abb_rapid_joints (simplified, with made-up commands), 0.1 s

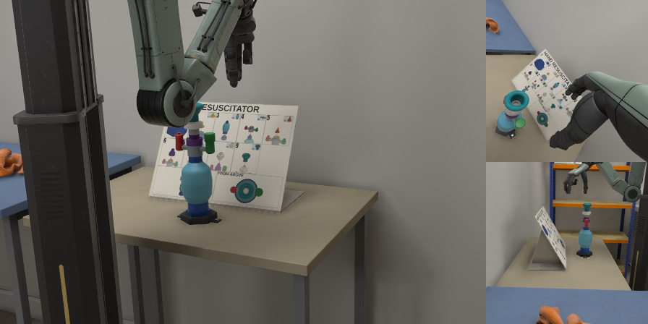R joints -50 -3 143 24 -108 -25, 231 330 1138, 0 1 -100, 0 100 1, 100, tips 20 -3 148, 31 116 150, 8 116 149, -13 48 79. Torso joints 822. Base. Camera 247 -1263 1328, 0 97 -25, 100 -1 -4
MoveAbsJ [-50.3,-2.7,142.9,24.0,-108.1,-25.4], v10, fine, tool0;
g_MoveTo 99.8;
Set_thumb [19.7,-3.2,148.3];
Set_index [30.7,115.6,149.6];
Set_middle [8.3,115.9,149.4];
Set_ring [-13.2,48.4,79.4];
Set_torso [822.2];
Set_base [0.0,0.0,0.0];

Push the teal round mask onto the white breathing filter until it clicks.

Stop;
